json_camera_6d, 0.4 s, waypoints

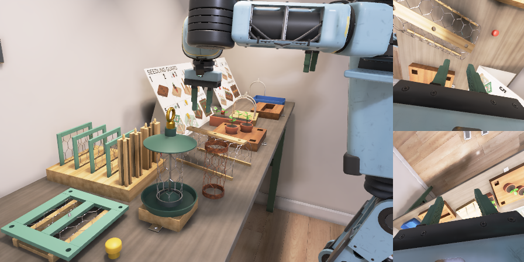R 469 -258 1156, -5 94 32, -64 22 -74, 66. L 16 -77 921, -5 95 32, -93 -16 34, 37. Base. Camera 1225, 4 -95 -32
{"right": {"position": [0.469, -0.258, 1.156], "rotation": [0.768, 0.241, -0.594, -0.639, 0.222, -0.736], "gripper": 0.066}, "left": {"position": [0.016, -0.077, 0.921], "rotation": [-0.374, 0.280, -0.884, -0.926, -0.160, 0.341], "gripper": 0.037}, "base": [0.000, 0.000, 0.000]}

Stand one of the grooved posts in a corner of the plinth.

{"right": {"position": [0.469, -0.257, 1.156], "rotation": [0.768, 0.240, -0.594, -0.639, 0.223, -0.736], "gripper": 0.066}, "left": {"position": [-0.089, -0.066, 0.795], "rotation": [-0.352, 0.284, -0.892, -0.935, -0.153, 0.321], "gripper": 0.037}, "base": [0.000, 0.000, 0.000]}
